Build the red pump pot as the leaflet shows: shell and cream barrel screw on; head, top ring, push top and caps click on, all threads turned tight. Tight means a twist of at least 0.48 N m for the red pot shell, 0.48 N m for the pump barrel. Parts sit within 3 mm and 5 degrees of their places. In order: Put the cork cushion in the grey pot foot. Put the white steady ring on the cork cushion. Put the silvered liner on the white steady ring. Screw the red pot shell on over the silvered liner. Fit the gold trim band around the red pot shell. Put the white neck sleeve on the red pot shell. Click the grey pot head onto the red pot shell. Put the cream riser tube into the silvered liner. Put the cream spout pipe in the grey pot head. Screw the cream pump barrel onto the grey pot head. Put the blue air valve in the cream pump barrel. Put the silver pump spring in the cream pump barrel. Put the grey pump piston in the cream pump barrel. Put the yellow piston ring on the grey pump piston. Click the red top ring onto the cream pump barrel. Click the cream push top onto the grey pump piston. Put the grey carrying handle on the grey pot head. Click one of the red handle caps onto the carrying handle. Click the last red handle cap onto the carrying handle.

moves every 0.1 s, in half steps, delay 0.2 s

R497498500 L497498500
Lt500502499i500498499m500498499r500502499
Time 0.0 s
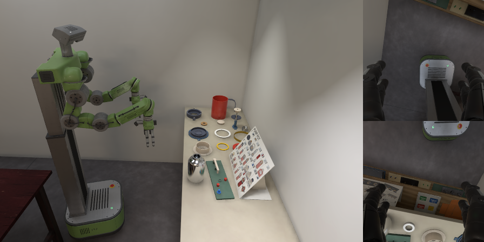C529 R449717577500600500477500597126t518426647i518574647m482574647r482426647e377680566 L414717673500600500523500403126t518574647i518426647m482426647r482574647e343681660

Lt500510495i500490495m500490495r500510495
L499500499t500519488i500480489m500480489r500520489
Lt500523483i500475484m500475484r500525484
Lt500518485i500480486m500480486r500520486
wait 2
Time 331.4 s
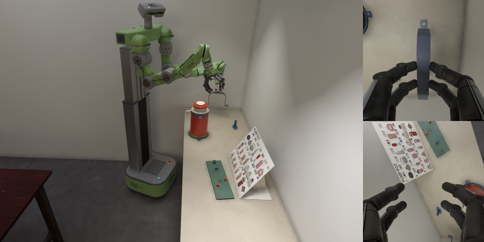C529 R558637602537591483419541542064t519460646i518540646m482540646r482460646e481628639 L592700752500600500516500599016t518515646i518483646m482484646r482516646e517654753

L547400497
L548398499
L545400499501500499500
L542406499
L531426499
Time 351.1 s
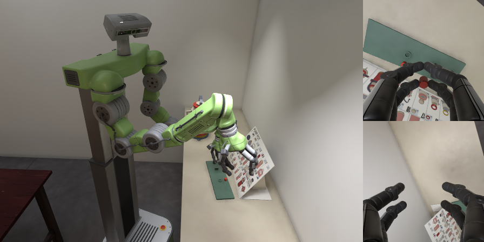C529 R553637409537591483418541541064t519460646i518540646m482540646r482460646e475627445 L562729546500600499450501586000t518507646i518493646m482486647r482516646e486677557

L512440594503474500500
L511440596501474501500
L510442597501472501500
L504448600501472501500
L497454602501472501500
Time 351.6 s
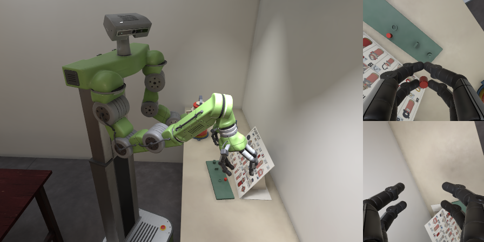C529 R553637409537591483418541541064t519460646i518540646m482540646r482460646e475627445 L566714570500600500430501572000t518507646i518493646m482486647r482516646e492671563

L487462604501470501500e514470532
L480470605501470499500
L472480605501470499500
L463490603501470501500
L457494603501470501500
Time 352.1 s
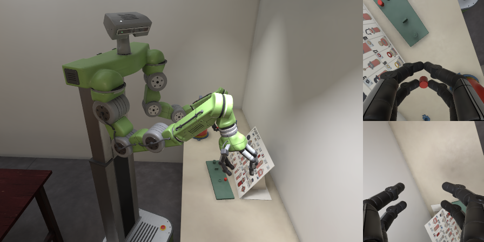C529 R553637409537591483418541541064t519460646i518540646m482540646r482460646e475627445 L564704597501600500414501551000t518507646i518493646m482486647r482516646e494665572

L453498602503470500500
L447498599503470500500
L445496596503470500500
L442498591500472500500
L443498581500474500500
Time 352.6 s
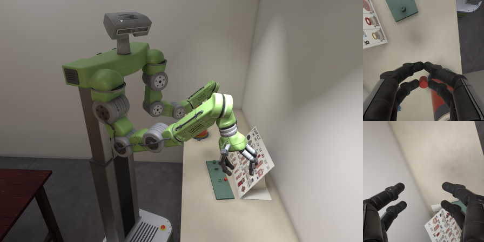C529 R553637409537591483418540541064t519460646i518540646m482540646r482460646e475627445 L552703624500600500403500526000t518507646i518493646m482486647r482516646e492664582

L452498562501480501500
L464498543503486500500
L481498520503492500500
hold
L499498499
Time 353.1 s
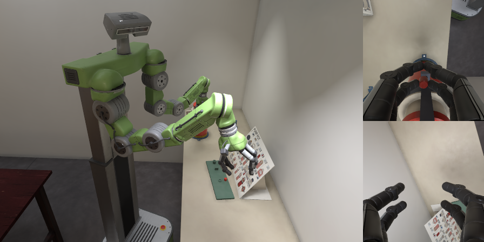C529 R553636409537591483418541541064t519460646i518540646m482540646r482460646e475627445 L541703641500600500400500508000t518507646i518493646m482486647r482516646e490664588

hold
L497500500
L500508506
L502518510501500501500
L500522508
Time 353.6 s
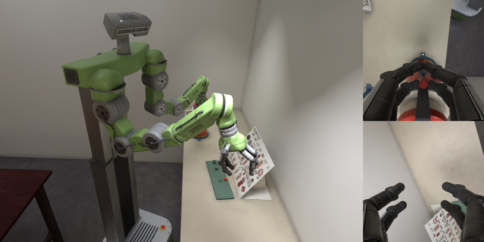C529 R553637409537591483418541541064t519460646i518540646m482540646r482460646e475627445 L541703642500600501400500507000t518507646i518493646m482486647r482516646e491664588

L499522501
L499516499
L497512497
L496506499
hold
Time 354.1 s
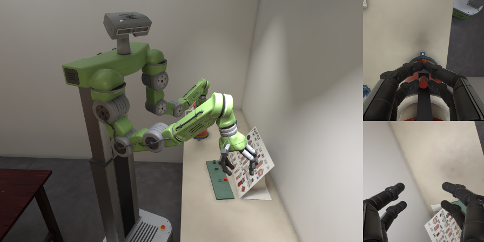C529 R553637409537591483418541541064t519460646i518540646m482540646r482460646e475627445 L542709643499600501400499507000t518507646i518493646m482486647r482516646e491667588

hold
hold
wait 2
L497500497
hold
hold
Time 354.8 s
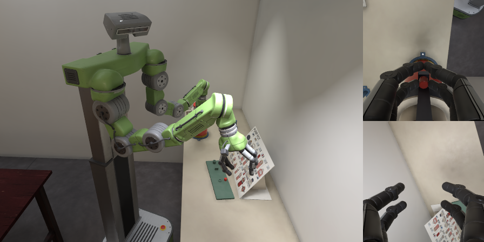C529 R553637409537591483418541541064t519460646i518540646m482540646r482460646e475627445 L541710643499600501400499507000t518507646i518493646m482486647r482516646e491667588

L497498497
hold
hold
hold
Lt500500499i500502499m500505498r500495499
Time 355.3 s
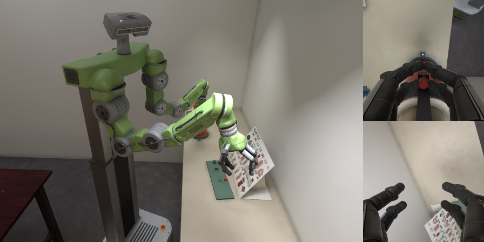C529 R553637409537591483418541541064t519460646i518540646m482540646r482460646e475627445 L541710643499600501400499507000t518507646i518493646m482486647r482515646e491667588

Lt500505500i500496500m500500499r500499499
Lt500511501i500489501m500496500r500503500
Lt500512501i500487501m500494500r500504500
Lr500505501
Lr500503500
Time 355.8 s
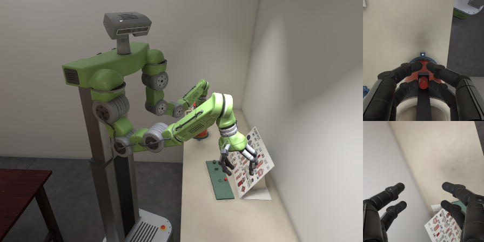C529 R553637409537591483418541541064t519460646i518540646m482540646r482460646e475627445 L541710643499600501400499507014t518516647i518486646m482483647r482517646e491667588

hold
hold
L497494500
L496486499
L496480499
L497478497
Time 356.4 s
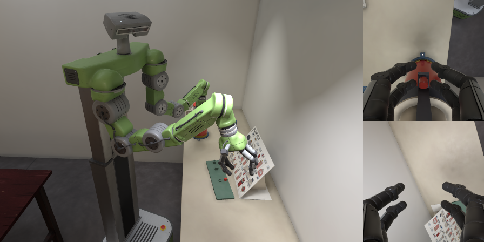C529 R553637409537591483418541541064t519460646i518540646m482540646r482460646e475627445 L541709643499600501400499507023t518520647i518480647m482480647r482520646e491667588

L497482497
L497490497
hold
L497498500
Lt500495500i500505500m500505500r500496500
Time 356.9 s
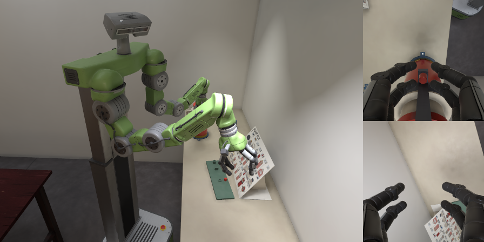C529 R553637409537591483418541541064t519460646i518540646m482540646r482460646e475627445 L541705642499600501400499507023t518520647i518480647m482480647r482520646e491665588

hold
Lt500495500i500505500m500505500r500496500
Lt500495500i500505500m500505500r500496500
Lt500495500i500505500m500505500r500496500
Lt500495500i500505500m500505500r500496500
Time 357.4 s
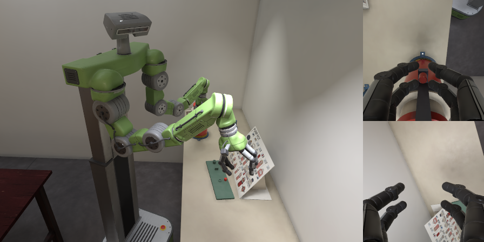C529 R553637409537591483418541541064t519460646i518540646m482540646r482460646e475627445 L541705643499600501400499507012t518514647i518486647m482485647r482516646e491665588

Lt500495500i500505500m500505500r500496500
Lt500495500i500505500m500505500r500496500
Lt500495500i500506500m500505500r500496500
Lm500505500r500496500
L497502497r500495501
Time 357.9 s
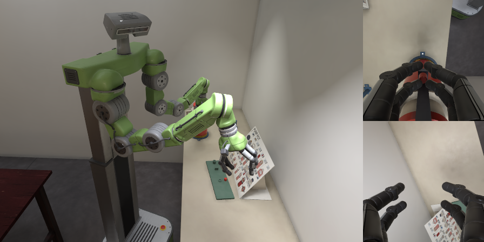C529 R553637409537591483418541541064t519460646i518540646m482540646r482460646e475627445 L541705643499600501400499507000t518507647i518492647m482492647r482511646e491665588

L497508497r500495500
L497510500t500497499i500504498m500503499r500498499
L497512500t500494498i500508497m500506498r500495497
L497516500m500506497
L497518500i500508497
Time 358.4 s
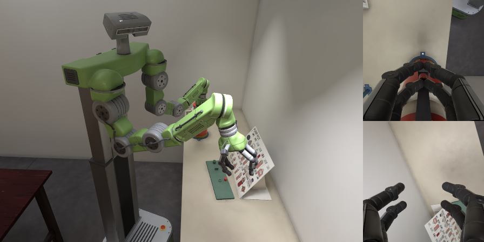C529 R553637408537591483418541541064t519460646i518540646m482540646r482460646e475627445 L541706642500600502400500507000t518506647i518493648m482495646r482509647e491666588

L497516500m500505498
hold
L497512500t500496498i500507497
L497504500
L497496500
L497484500
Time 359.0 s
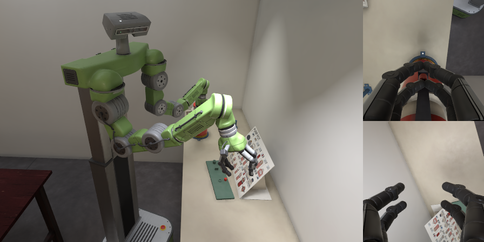C529 R553637408537591483418541541064t519460646i518540646m482540646r482460646e475627445 L541707642500600502400499507000t518505647i518493648m482496646r482509646e491666588

L497480497t500497498
L497486497i500506497
hold
Lm500504498
hold
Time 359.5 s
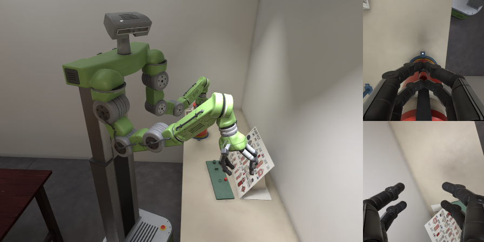C529 R553637409537591483418541541064t519460646i518540646m482540646r482460646e475627445 L541704642499600501400499507000t518506647i518494647m482496646r482509646e491665588

L499488499500502500500t500499499i500503498m500502499r500497499
L501468496500506500500t500508499i500494499m500493500r500505499
L509468484500520500500t500517500i500484500m500483501r500513500
L523490467500538500500t500519499i500481500m500481500r500516500
L534516455500552500500t500513500r500512501
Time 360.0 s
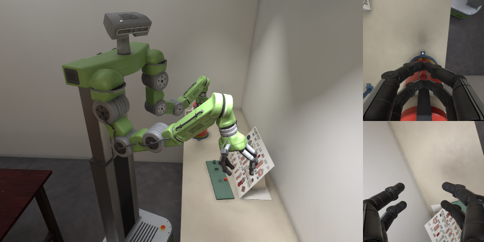C529 R553636409537591483418541541064t519460646i518540646m482540646r482460646e475627445 L542701642499600501401499510002t518510646i518492646m482493646r482510646e491662588

L538528451500560500500t500505500m500492500
L540536449500564500500i500497500
L541538448499566499500t500499500
L540536449499564499500t500499500i500501500
L538534448499564499500
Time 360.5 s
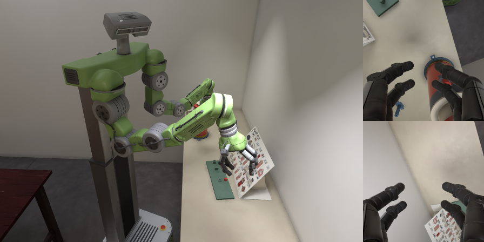C529 R553637409537591483418541541064t519460646i518540646m482540646r482460646e475627445 L552706630499600502418499557035t518526646i518475647m482476646r482524647e494665583

L537534447500564500500t500499500
L535534445501564499500
L534534444499564499500
L530530443499564499500
L528528441499564499500
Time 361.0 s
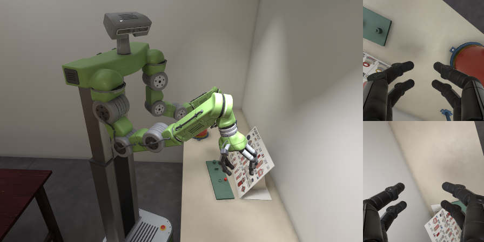C529 R553637409537591483418541541064t519460646i518540646m482540646r482460646e475627445 L562716617500600501463499593033t518524646i518476647m482476647r482524647e496667578

L524526440500564497500
L522526439501564499500
L520526436500564500500
L519526433499564499500
L520524436499564499500
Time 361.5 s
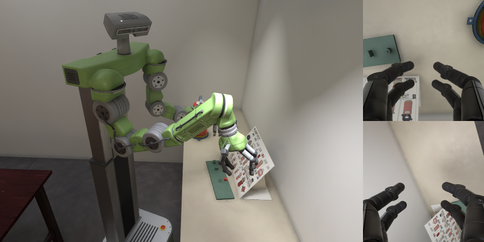C529 R553637409537591483418541541064t519460646i518540646m482540646r482460646e475627445 L569724601500600501521499598032t518524646i518476647m482476647r482524647e498669572

L520524436500564500500
L520524436500564500500
L520524436499564499500
L518524437499564499500
L517524436499564499500
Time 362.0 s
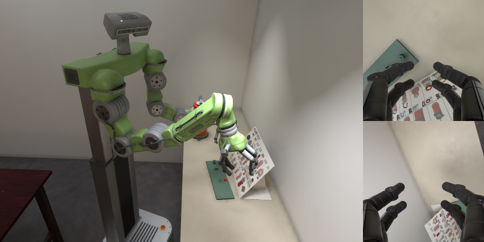C529 R553637409537591483418541541064t519460646i518540646m482540646r482460646e475627445 L575731584500600500572500570032t518524646i518476647m482476647r482524647e500670567

L512526435500564500500
L511524436500564500500
L507526435499564499500
L504524432499564499500
L501524432499564499500
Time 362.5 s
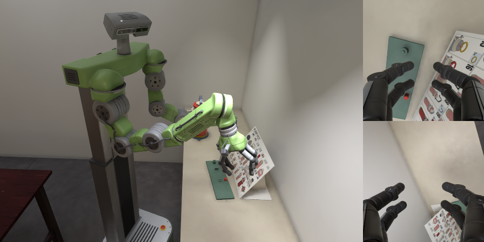C529 R553637409537591483418541541064t519460646i518540646m482540646r482460646e475627445 L579738567499600500598501518032t518524646i518476647m482476647r482524647e503670561

L498524432499564499500
L495526432499564499500
L497524431499564499500
L495524432500564500500
L497522434500562500500
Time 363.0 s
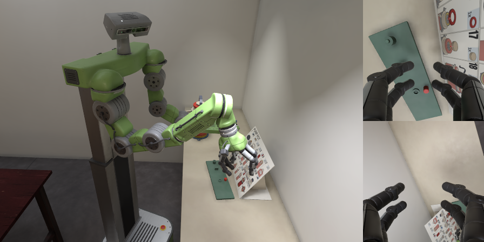C529 R553637409537591483418541541064t519460646i518540646m482540646r482460646e475627445 L579745549499600500592501461032t518524646i518476647m482476647r482524647e504671555

L494524436499560499500
L496520444499552499500
L495514459499538499500
L498506476499522499500
hold
